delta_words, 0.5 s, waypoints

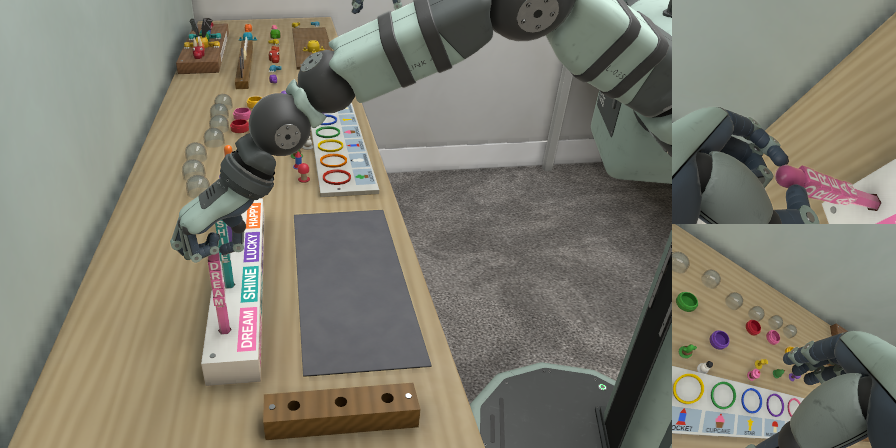R 83 269 1216, 0 100 0, -89 0 46, 81, tips 13 -10 103, 18 89 104, 3 90 105, -11 90 102. L -162 434 591, 0 100 0, 95 0 30, 10, tips 14 -23 90, 15 -56 91, 5 -36 62, -8 -34 55. Base. Camera 600, -1 54 84, 100 1 0

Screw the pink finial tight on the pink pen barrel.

R right 0 L right 1 down 2 away 1 close 7t500495500i500505500m500500500r500500500 B500500500
